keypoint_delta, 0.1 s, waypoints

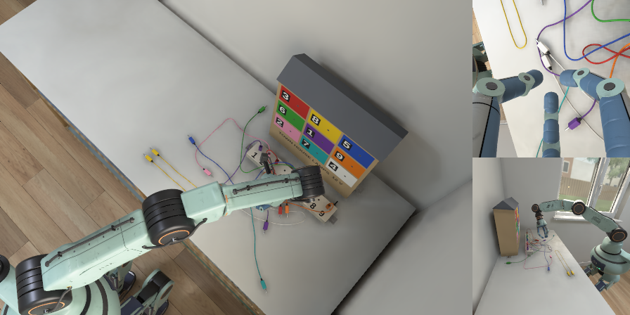R 54 1187 373, -52 84 14, 84 54 -6, 22, tips 0 -19 147, 17 10 146, -16 9 146. Base. Camera 1284, 1 92 38, 100 -1 0

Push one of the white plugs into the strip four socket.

R486545503478476509476490496t500500500i500501500m500500500
